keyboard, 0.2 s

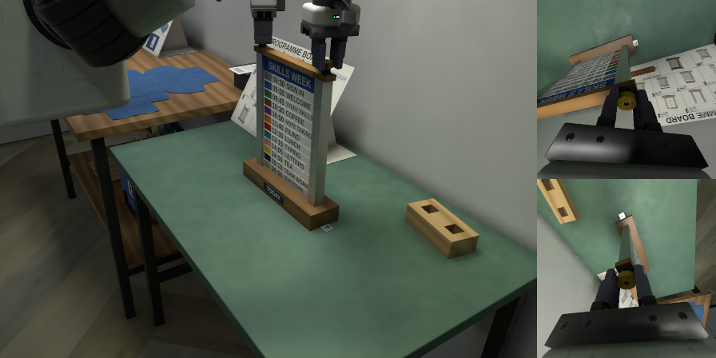R 114 251 891, -1 100 0, -95 -1 -33, 26. L -11 252 1092, 0 100 0, -7 0 100, 25. Camera 1337, 0 50 87, 100 -1 0

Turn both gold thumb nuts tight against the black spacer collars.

R> x25 L> x25
